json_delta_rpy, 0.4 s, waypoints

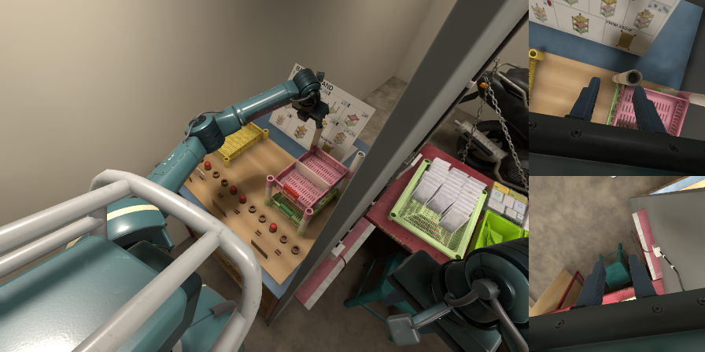R 359 -163 471, 0 0 -100, 0 100 0, 32. L 683 346 305, 42 7 -90, 21 -98 2, 44. Base. Camera 140 -69 897, 37 44 -82, 81 -59 5

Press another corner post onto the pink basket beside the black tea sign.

{"right": {"position": {"x": -0.3, "y": 0.9, "z": 0.2}, "rotation": {"roll": -0.1, "pitch": 0.0, "yaw": 0.0}}, "left": {"position": {"x": -115.1, "y": 91.8, "z": -24.2}, "rotation": {"roll": -1.1, "pitch": 1.7, "yaw": 18.7}}, "base": {"forward": 0.1, "left": 0.0, "turn_left": 0.0}}
